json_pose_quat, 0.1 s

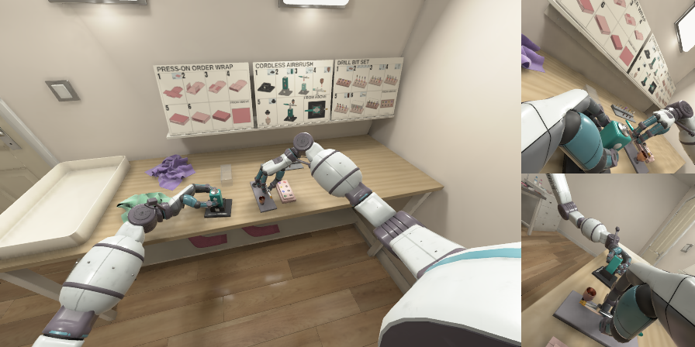R 685 -346 53, 6 26 -96, 22 94 26, 11, tips 21 40 153, 30 70 155, 6 72 155. L 725 -118 69, -44 -86 -26, -89 45 0, 32, tips 22 -32 153, 30 -84 154, 6 -85 154. Camera 207 -42 610, 67 -38 -64, -50 -87 0
{"right": {"position": [0.685, -0.346, 0.053], "rotation": [0.013, 0.116, 0.984, 0.132], "gripper": 0.011, "thumb": [0.021, 0.040, 0.153], "index": [0.030, 0.070, 0.155], "middle": [0.006, 0.072, 0.155]}, "left": {"position": [0.725, -0.118, 0.069], "rotation": [0.518, 0.413, -0.677, 0.320], "gripper": 0.032, "thumb": [0.022, -0.032, 0.153], "index": [0.030, -0.084, 0.154], "middle": [0.006, -0.085, 0.154]}}

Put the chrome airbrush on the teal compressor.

{"right": {"gripper": 0.000, "thumb": [0.022, 0.048, 0.151], "index": [0.030, 0.065, 0.153], "middle": [0.006, 0.073, 0.154]}, "left": {"position": [0.724, -0.118, 0.069], "rotation": [0.518, 0.414, -0.677, 0.321], "gripper": 0.017, "thumb": [0.022, -0.044, 0.150], "index": [0.030, -0.075, 0.152], "middle": [0.006, -0.079, 0.153]}}
